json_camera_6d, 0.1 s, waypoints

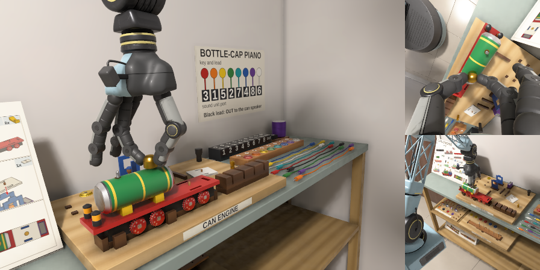R -96 34 493, 6 98 19, -93 -1 36, 18, tips 0 -22 175, 30 95 176, 0 20 177, -30 99 175. Camera 280, -6 -98 -19
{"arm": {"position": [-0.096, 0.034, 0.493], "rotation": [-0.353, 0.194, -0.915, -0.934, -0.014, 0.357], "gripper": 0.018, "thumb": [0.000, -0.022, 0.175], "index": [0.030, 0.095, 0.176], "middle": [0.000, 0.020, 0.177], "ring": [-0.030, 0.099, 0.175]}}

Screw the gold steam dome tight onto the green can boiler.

{"arm": {"position": [-0.097, 0.036, 0.494], "rotation": [-0.726, 0.175, -0.665, -0.685, -0.101, 0.722], "gripper": 0.004, "thumb": [0.000, 0.004, 0.163], "index": [0.030, 0.095, 0.176], "middle": [0.000, -0.018, 0.157], "ring": [-0.030, 0.098, 0.175]}}
